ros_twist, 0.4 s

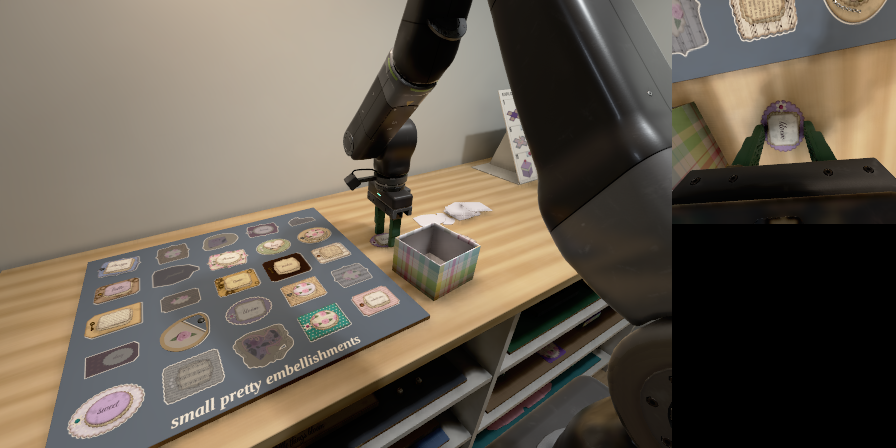R 591 -126 14, 0 0 -100, 99 -10 0, 50. Base. Camera 85 276 403, 77 -41 -49, -48 -88 -1

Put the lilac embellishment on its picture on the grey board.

twist: {linear: {x: 0.000, y: 0.001, z: -0.001}, angular: {x: 0.00, y: 0.00, z: -0.01}}
gripper: {position: 0.047}
cmd_vel: {linear: {x: 0.000, y: 0.000}, angular: {z: 0.000}}
